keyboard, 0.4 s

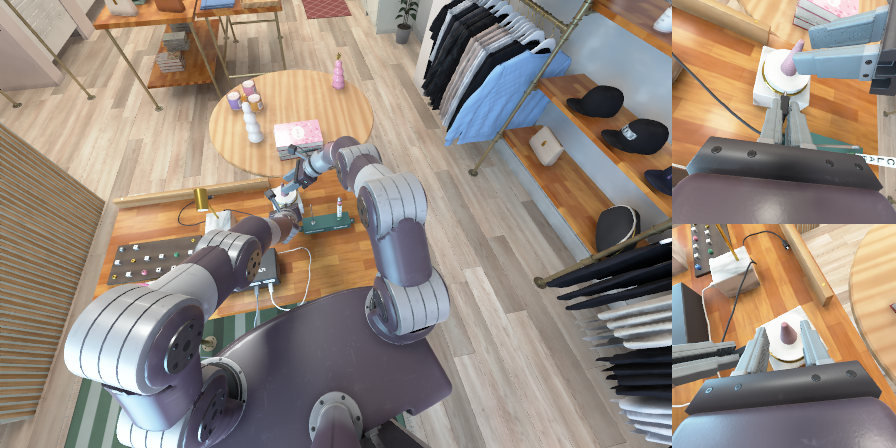R -178 722 597, -74 67 2, 3 0 100, 45. L -172 745 505, -15 66 74, 95 -12 30, 12. Base. Camera 1666, 0 86 51, 100 0 0

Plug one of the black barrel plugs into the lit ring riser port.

L> d7 f16 i2 q1 l2 x12
